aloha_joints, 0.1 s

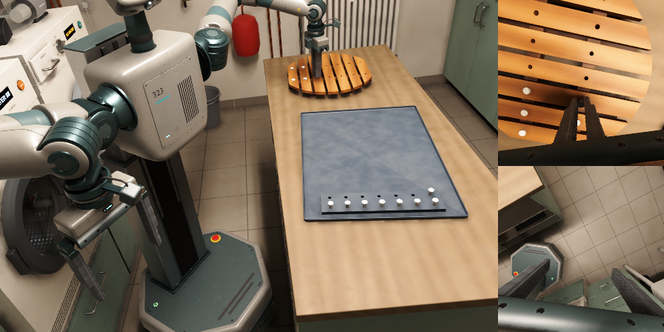R joints -5 113 17 124 -65 87 -143, 402 -450 243, 0 0 -100, 0 -100 0, 128. L joints 72 122 -87 109 -85 75 39, 193 725 56, 0 0 -100, 79 -62 0, 14. Torso joints 672. Base. Camera 901 -672 791, -51 62 -60, 82 56 -12
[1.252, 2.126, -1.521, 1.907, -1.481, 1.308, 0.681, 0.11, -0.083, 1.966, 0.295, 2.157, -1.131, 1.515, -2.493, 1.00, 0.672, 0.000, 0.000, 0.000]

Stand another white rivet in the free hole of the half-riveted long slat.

[1.255, 2.130, -1.516, 1.903, -1.472, 1.311, 0.671, 0.17, -0.083, 1.966, 0.295, 2.157, -1.131, 1.515, -2.493, 1.00, 0.672, 0.000, 0.000, 0.000]
